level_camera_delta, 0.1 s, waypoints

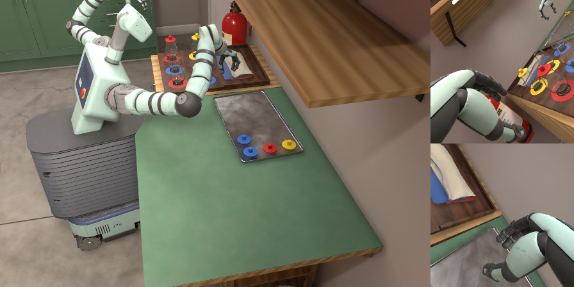R 51 776 1378, 0 100 0, 86 0 51, 37, tips 13 15 104, 18 64 106, 3 64 105. L -394 721 1889, 41 91 -9, -88 42 20, 52, tips 13 -7 105, 18 -71 106, 4 -72 106. Base. Camera 943, 0 65 76, 100 0 0

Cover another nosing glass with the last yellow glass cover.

R513497480500495499501t500500500i500500500m500500500 L500500500500500500501t500500500i500500500m500500500 B500500500
